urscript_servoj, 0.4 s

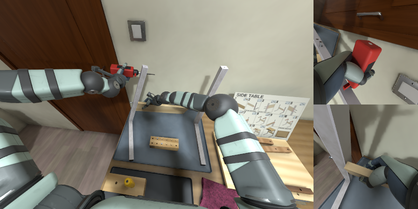R joints 104 -5 36 63 -7 -17 21, 584 148 163, -35 70 -63, 93 20 -29, 13, tips 9 28 103, 18 50 105, 4 57 107, -10 61 102. L joints 143 40 41 118 33 41 132, 622 211 429, 91 -22 35, -40 -26 88, 10, tips 18 -27 101, 19 -52 104, 4 -46 101, -9 -55 101. Torso joints 707. Base. Head 6 48. Camera 134 10 699, 67 6 -74, 10 -100 0
servoj([1.8145, -0.0833, 0.6369, 1.0932, -0.1139, -0.2998, 0.3657]) # right
rq_move(214) # right
set_thumb([0.009, 0.028, 0.103]) # right
set_index([0.018, 0.050, 0.105]) # right
set_middle([0.004, 0.057, 0.107]) # right
set_ring([-0.010, 0.061, 0.102]) # right
servoj([2.4940, 0.7052, 0.7219, 2.0524, 0.5687, 0.7083, 2.3086]) # left
rq_move(224) # left
set_thumb([0.018, -0.027, 0.101]) # left
set_index([0.019, -0.052, 0.104]) # left
set_middle([0.004, -0.046, 0.101]) # left
set_ring([-0.009, -0.055, 0.101]) # left
set_torso([0.707])
set_base([0.000, 0.000, 0.0000])
set_head([0.0968, 0.8346])

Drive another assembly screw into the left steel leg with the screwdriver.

servoj([1.7745, -0.1027, 0.6428, 0.9848, -0.1088, -0.4399, 0.3846]) # right
rq_move(255) # right
set_thumb([0.026, 0.071, 0.073]) # right
set_index([0.017, 0.021, 0.089]) # right
set_middle([0.005, 0.028, 0.092]) # right
set_ring([-0.011, 0.050, 0.099]) # right
servoj([2.5050, 0.7258, 0.7218, 2.0635, 0.5448, 0.6756, 2.2802]) # left
rq_move(255) # left
set_thumb([0.021, -0.062, 0.084]) # left
set_index([0.015, -0.018, 0.088]) # left
set_middle([0.004, -0.043, 0.100]) # left
set_ring([-0.009, -0.048, 0.100]) # left
